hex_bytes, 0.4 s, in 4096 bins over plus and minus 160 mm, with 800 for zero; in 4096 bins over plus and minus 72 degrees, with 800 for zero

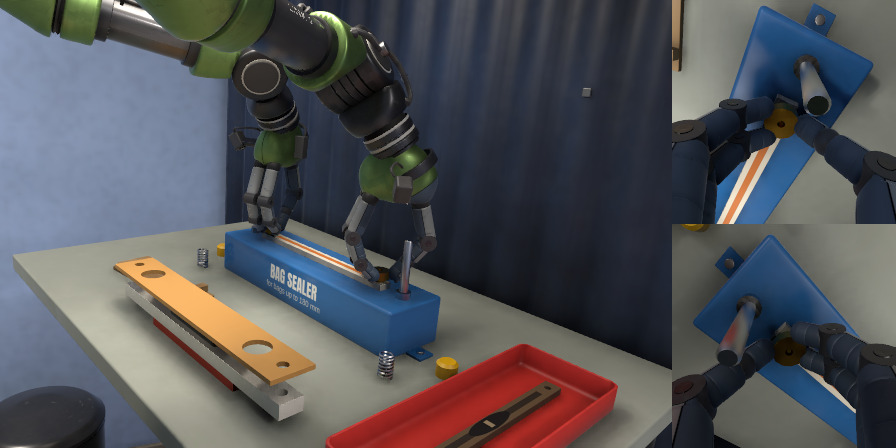R 74 229 646, -5 100 0, -100 -5 -5, 13, tips 0 -15 144, 12 13 145, -12 18 146. L -75 229 817, -3 100 -5, 49 6 87, 13, tips 0 16 144, 12 -16 146, -12 -12 145. Base. Camera 313, 2 26 96, 100 -7 0

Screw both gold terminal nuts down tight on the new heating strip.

80A7FF7FC80180080DFFF8008008008008008008008008008037FF8007FF806808FFF8008008008008117F7800800800800800800
